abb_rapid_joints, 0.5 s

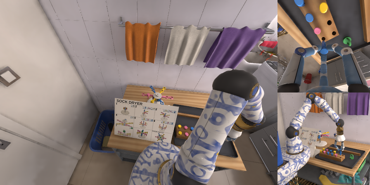R joints 12 36 -47 116 39 44 -21, 328 -310 128, 0 0 -100, 49 -87 0, 18, tips 0 -16 146, 15 9 146, -16 9 146. Torso joints 594. Base. Camera 17 164 797, 66 11 -74, 17 -99 0
MoveAbsJ [11.5,36.3,-46.8,116.0,38.6,44.1,-21.3], vmax, fine, tool0;
g_MoveTo 18.5;
Set_thumb [0.0,-16.0,146.3];
Set_index [14.9,8.7,146.1];
Set_middle [-16.1,9.1,145.8];
Set_torso [594.1];
Set_base [0.0,0.0,0.0];

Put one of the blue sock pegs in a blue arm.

MoveAbsJ [10.6,35.6,-47.6,115.5,37.3,45.5,-20.3], vmax, fine, tool0;
g_MoveTo 3.8;
Set_thumb [0.0,-6.6,141.9];
Set_index [1.0,0.7,139.2];
Set_middle [-3.9,1.4,139.6];
